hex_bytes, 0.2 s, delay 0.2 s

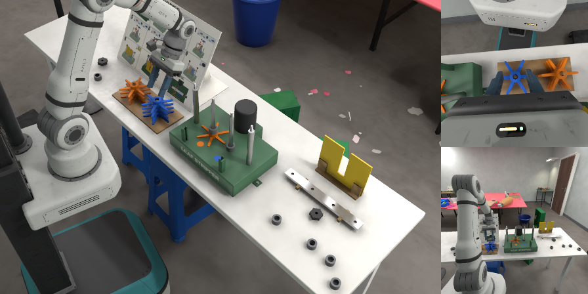R -201 1125 1241, -39 84 -38, -69 0 73, 48. Base. Camera 1252, 1 75 66, 100 -1 0

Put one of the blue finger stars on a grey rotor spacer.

7938028BB800800800914800800800
